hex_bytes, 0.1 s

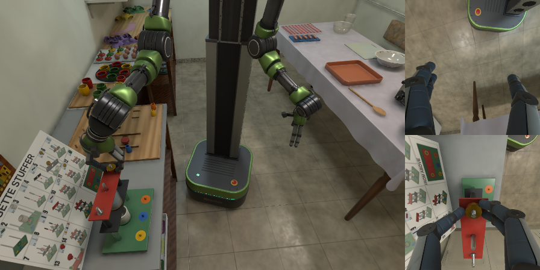R -314 581 445, 0 100 0, 99 0 15, 27, tips 0 -22 144, 12 20 147, -12 24 147. L 443 785 796, 0 100 0, 26 0 97, 126, tips 0 75 145, 12 -74 147, -12 -74 147. Base. Camera 809, -1 70 71, 100 2 0

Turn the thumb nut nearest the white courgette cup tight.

7FE7FD807800800800CA08008008008008008008008087F2800800800800800800000800800800800800800800800800800800800
